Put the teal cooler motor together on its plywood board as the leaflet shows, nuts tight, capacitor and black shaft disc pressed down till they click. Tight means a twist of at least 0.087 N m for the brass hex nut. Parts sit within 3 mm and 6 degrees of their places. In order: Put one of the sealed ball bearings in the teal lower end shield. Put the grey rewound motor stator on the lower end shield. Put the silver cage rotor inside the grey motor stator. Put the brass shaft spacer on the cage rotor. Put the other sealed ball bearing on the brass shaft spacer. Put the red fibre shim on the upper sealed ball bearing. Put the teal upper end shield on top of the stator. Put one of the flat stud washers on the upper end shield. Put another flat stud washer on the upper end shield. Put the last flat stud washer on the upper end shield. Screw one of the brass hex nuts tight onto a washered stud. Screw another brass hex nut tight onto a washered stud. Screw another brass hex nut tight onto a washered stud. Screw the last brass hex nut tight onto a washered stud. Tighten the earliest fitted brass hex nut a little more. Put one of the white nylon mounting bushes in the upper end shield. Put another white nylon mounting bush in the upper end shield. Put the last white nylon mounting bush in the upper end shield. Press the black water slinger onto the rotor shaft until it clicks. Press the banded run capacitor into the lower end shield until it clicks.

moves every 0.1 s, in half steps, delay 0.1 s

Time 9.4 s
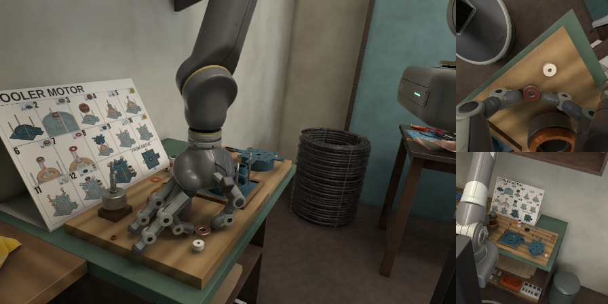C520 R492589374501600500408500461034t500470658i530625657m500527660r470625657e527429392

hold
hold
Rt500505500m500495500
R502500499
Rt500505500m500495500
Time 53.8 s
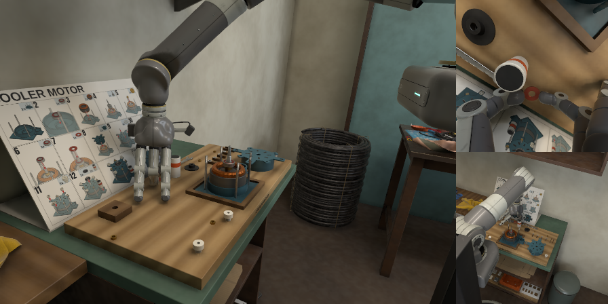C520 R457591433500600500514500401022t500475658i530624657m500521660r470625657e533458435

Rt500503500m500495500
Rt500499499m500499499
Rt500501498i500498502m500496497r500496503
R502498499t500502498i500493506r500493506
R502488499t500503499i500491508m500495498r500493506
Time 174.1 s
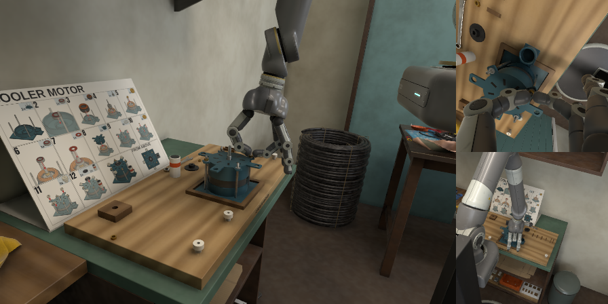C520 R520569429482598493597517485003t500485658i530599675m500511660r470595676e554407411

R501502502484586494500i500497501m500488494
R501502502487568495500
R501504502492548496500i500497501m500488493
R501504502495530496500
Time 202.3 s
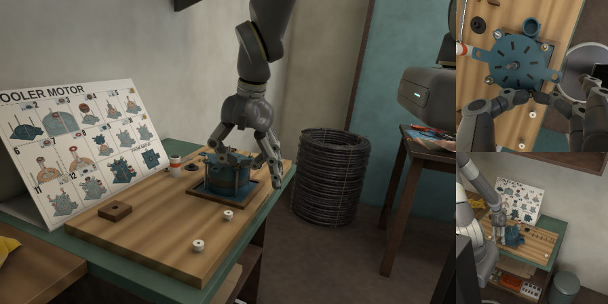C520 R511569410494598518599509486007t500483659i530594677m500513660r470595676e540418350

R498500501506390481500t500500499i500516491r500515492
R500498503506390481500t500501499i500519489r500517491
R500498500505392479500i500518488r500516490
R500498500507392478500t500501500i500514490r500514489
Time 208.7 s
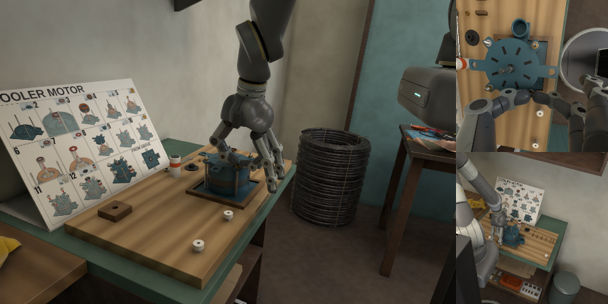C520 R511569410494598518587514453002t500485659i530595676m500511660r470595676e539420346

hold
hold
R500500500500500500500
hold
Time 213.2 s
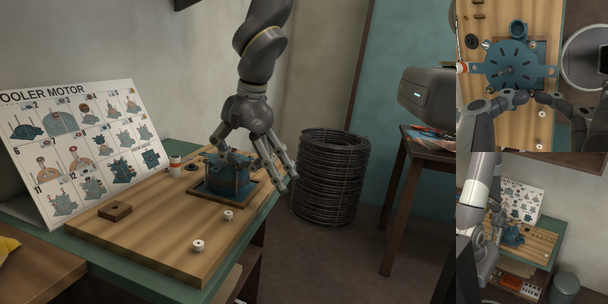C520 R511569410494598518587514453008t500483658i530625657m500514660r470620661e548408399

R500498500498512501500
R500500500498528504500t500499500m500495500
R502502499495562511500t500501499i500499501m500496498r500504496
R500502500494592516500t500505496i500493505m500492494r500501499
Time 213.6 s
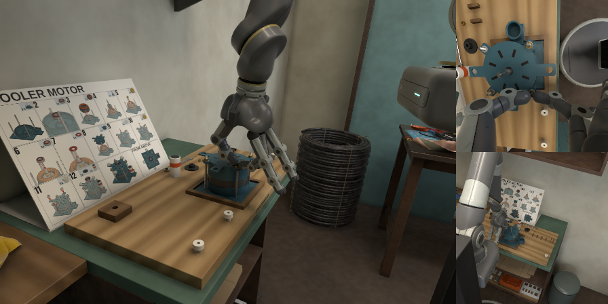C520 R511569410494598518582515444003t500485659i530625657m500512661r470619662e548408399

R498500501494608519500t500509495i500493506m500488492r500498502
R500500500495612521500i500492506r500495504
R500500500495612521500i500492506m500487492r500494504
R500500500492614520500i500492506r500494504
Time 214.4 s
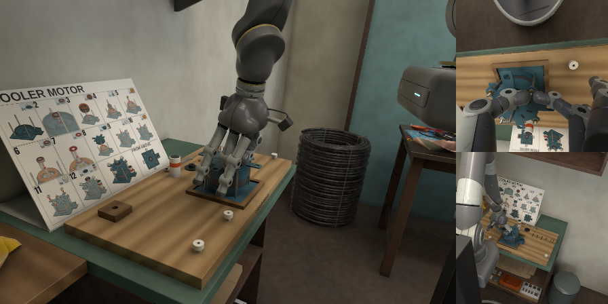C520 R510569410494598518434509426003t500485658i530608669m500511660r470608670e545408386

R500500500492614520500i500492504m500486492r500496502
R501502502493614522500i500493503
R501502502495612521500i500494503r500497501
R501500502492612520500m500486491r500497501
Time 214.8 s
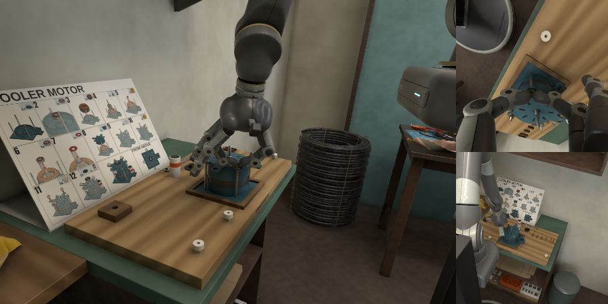C520 R511569411494598518400494504002t500486657i530598675m500512661r470602674e544409380

R501500502492612520500r500496502
R501502502495612521500r500495502
R501502502495612521500
R501502502493612522500
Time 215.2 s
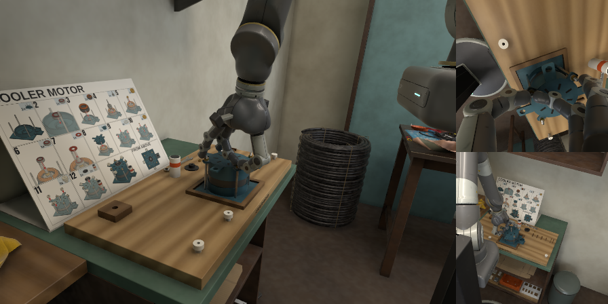C520 R511569411495598518440483578003t500486657i530595676m500512661r470597675e543409375

R501502502493612522500
R501502502495612521500
R502502499494612519500
R502502499492612520500
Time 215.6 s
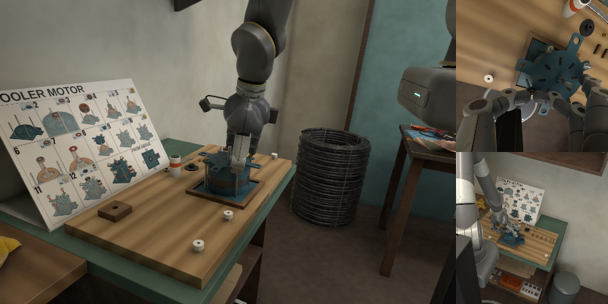C520 R511569411494598518525484596003t500485658i530595676m500511660r470595676e542411369

R503502500493612522500
R502502499495612521500
R502502499494612519500
R500502500494612519500
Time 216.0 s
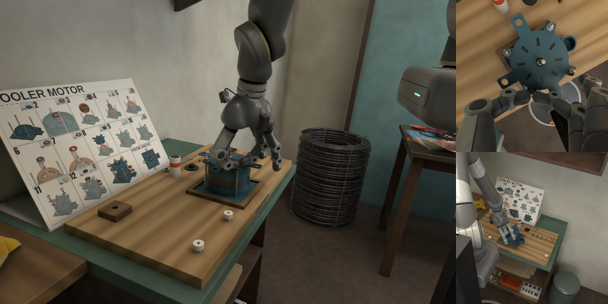C520 R511569411494598518591498542002t500485658i530595676m500511660r470595676e541414360

R500502500494612519500
R500502500494606519500
R500502500497568512500
R498502501499524506500
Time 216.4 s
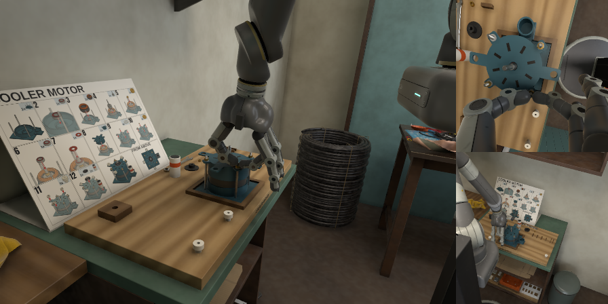C520 R511569410494598517591512460002t500485658i530595676m500511659r470595676e539421346

hold
hold
R500500500500500500500
hold
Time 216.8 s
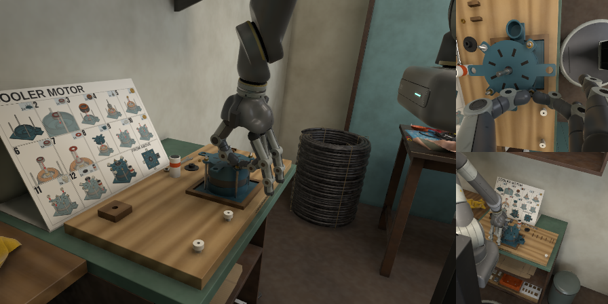C520 R511569410494598518585514449003t500485658i530595676m500511659r470595676e539422345

hold
hold
R500500500500496500500m500488494
R501502502500490497500t500504498m500495497
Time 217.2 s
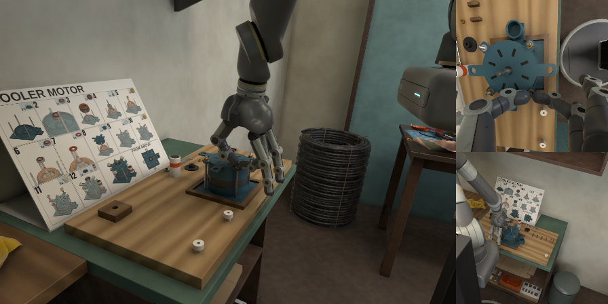C520 R511569410494598518585514449002t500485658i530595676m500511659r470595676e539422345

R500502503503474493500t500499500m500501500
R501502502503452490500t500498500m500502500
R501502502505424487500t500497500m500502500
R501500502506402484500t500498500
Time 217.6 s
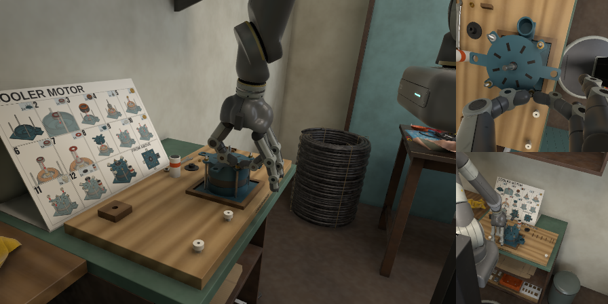C520 R511569410495598518596510475005t500484658i530595676m500512659r470595676e539420347

R500498500506394481500
R500498500506394481500i500507497r500507497
R498500501506394481500t500501500i500517491r500518490
R500500503505394479500i500517490m500501501r500520488
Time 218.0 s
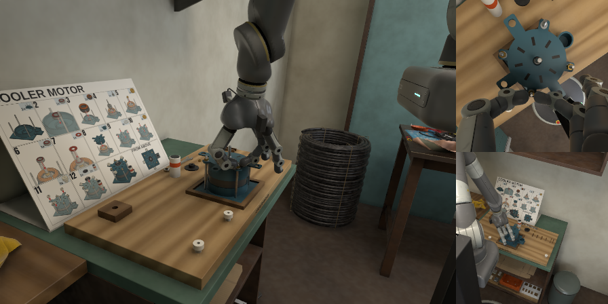C520 R511569411494598518585495553007t500482658i530599675m500513659r470598675e540415358

R498500501505394479500i500515490r500518488
R500500500506394481500i500512491r500513490
R500498500506394481500i500511491r500509493
R500498500505394479500i500508493r500506495
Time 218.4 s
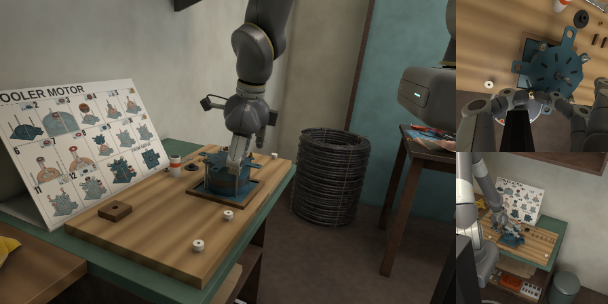C520 R511569411494598518517483597007t500483658i530618663m500514660r470620661e541412367

R500500500505396479500
R499500498506396481500i500503498
R499500498504394482500
R500500500504402482500
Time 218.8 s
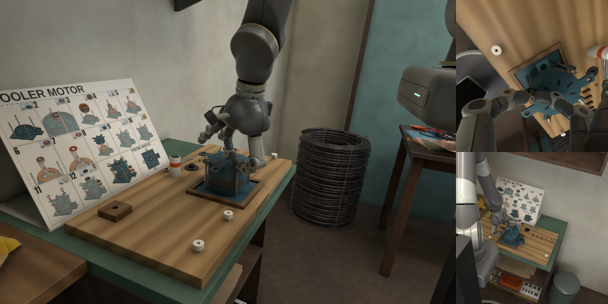C520 R511569410494598518438482577007t500483658i530625657m500514660r470624657e542410373

R501500502503440488500
R500500500
R500500500500500500500
hold
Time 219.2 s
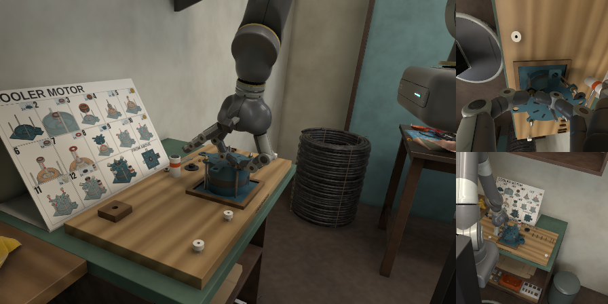C520 R510569411494598518413486548007t500483658i530625657m500514660r470624657e543409376

Rt500505500m500495500
hold
R500500500500502503500t500505500m500495500
R500500500500512503500t500501499m500497498
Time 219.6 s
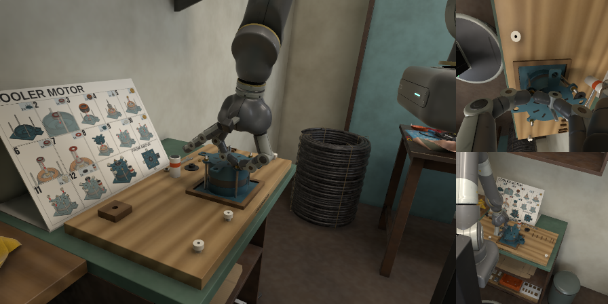C520 R511569411494598518414486549003t500486659i530625657m500512661r470624657e543409376

R500502500498528504500t500504496i500497503m500492494r500495504
R498502501495562511500t500507494i500493506m500487491r500493506
R500502500494596519500t500508495i500492506m500486492r500492506
R501500502493610522500t500509495i500492506r500492506
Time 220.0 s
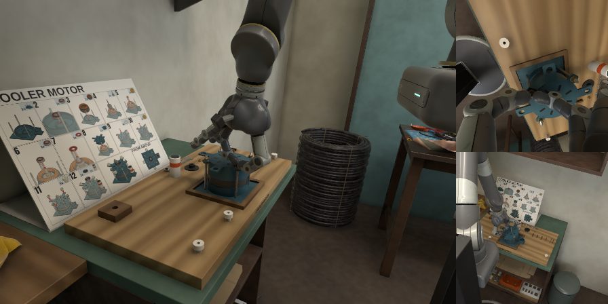C520 R511569411494598517437483576003t500485658i530620661m500512660r470619661e543409376

R501500502492612520500i500492506r500492506
R500500500492612520500i500492505r500492505
R500502500495612521500i500492505r500492505
R500502500495612521500i500492505r500492505
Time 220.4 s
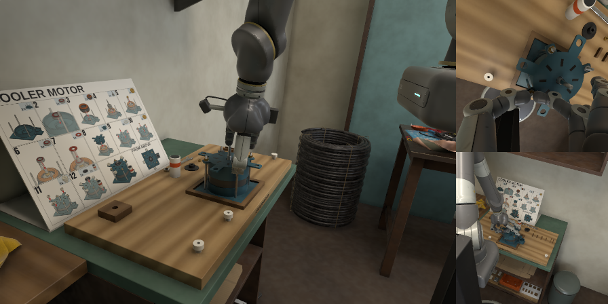C520 R511569411494598517520484597003t500485658i530610668m500511660r470609668e542411371

R500502500494612519500i500492505r500492505
R500502500492612520500i500492505r500492505
R502502499494610519500i500493504r500492504
R502502499494610519500
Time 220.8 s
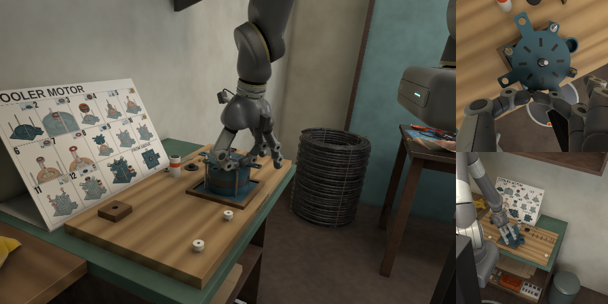C520 R511569411494598517589497546002t500485658i530601674m500511660r470600674e541414361

R500502500494608519500e494524450
R500502500494590516500i500498501r500498501
R500502500497568512500
R500502500499546508500
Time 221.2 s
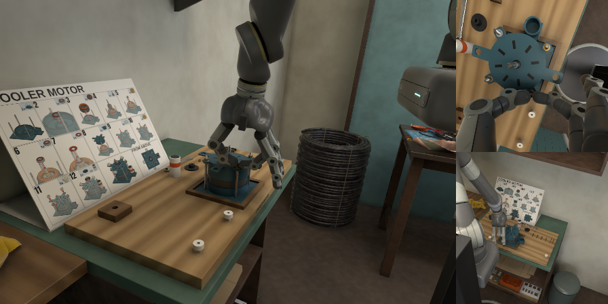C520 R511569410494598517596511473002t500485658i530598675m500511660r470596676e539419350

R500502500499530506500
R500502500500514503500
hold
R501502502500498500500
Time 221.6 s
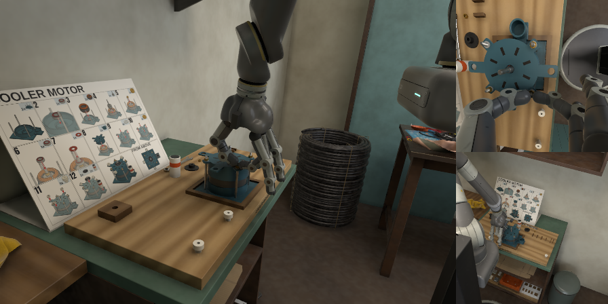C520 R511569410494598518588514455003t500485658i530597676m500511660r470595676e539421346

hold
hold
R500500500500500500500
hold
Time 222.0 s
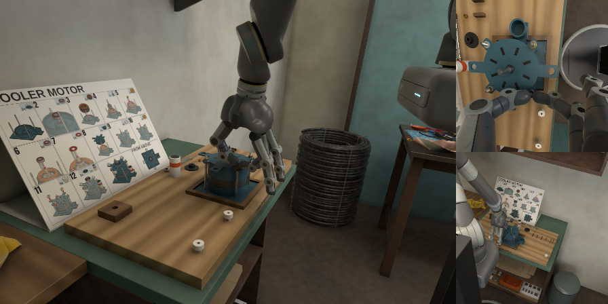C520 R511569410494598518588514454003t500485658i530597676m500511660r470595676e539421346

hold
hold
R500502500500496500500t500508495m500489494
R501502502502492499500t500503498m500495498
R501502502502474496500t500499500m500501500
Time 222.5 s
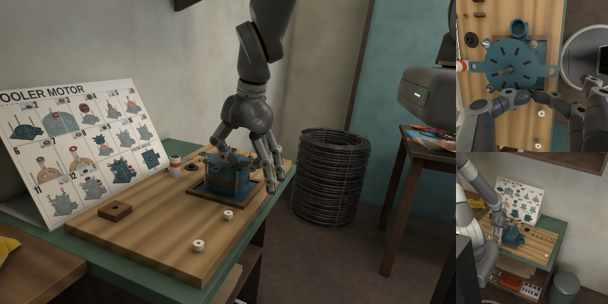C520 R511569410494598518588514455003t500485658i530597676m500511660r470595676e539421346

R501502502503452490500t500498500m500502500
R500502503505428487500t500497500m500503500
R501500502506408484500
R501500502504398482500
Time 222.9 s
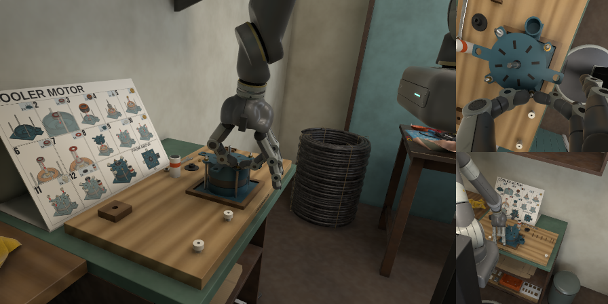C520 R511570411494598518599508489006t500484658i530597676m500513660r470595676e539418351

R498498501506398481500t500501500i500510494r500511494
R498498501507400483500t500501500i500516490r500519490
R500500500507400483500i500520487r500520488
R500500500506400481500i500516489r500515489
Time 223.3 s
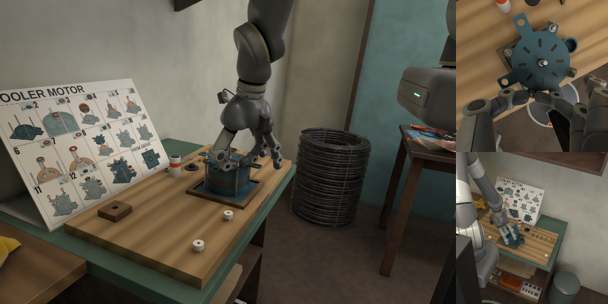C520 R511570411494598518578493562008t500483658i530605671m500514660r470605672e541413362

R498500501506400481500i500512491r500510492
R498498501504400482500i500507494r500512490
R500498500504406482500r500510492
R501500502503444490500i500502498r500504496
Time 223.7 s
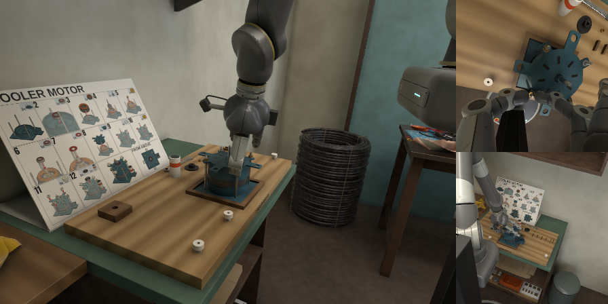C520 R510569411494598518510483598008t500483658i530622659m500514660r470620661e542411370

R500500500500482497500r500501499
Ri500501499
Rr500501499
Rt500505500m500495500
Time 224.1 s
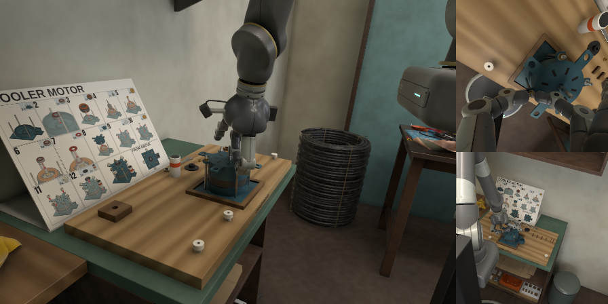C520 R511569411494598518483482597008t500483658i530624657m500514660r470624657e542410372

hold
Rt500505500m500495500
R500500500t500502498i500500501m500496497r500499501
R500500500502502499500t500507495i500496504m500488492r500495505
